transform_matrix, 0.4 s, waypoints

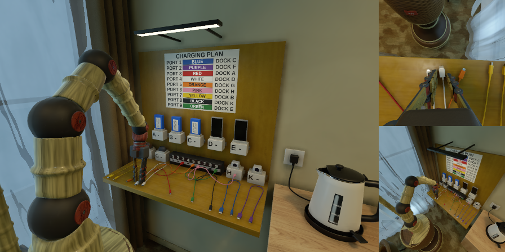R 495 168 23, -16 -1 -99, -6 100 0, 26. Base. Camera -181 -457 552, 87 42 -26, 43 -90 0
matrix: -0.985 -0.063 -0.160 0.495 -0.062 0.998 -0.012 0.168 0.161 -0.002 -0.987 0.023; gripper: 0.026
base: 0.000 0.000 0.000

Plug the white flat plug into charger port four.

matrix: -0.985 -0.064 -0.162 0.495 -0.062 0.998 -0.012 0.168 0.162 -0.002 -0.987 0.019; gripper: 0.000
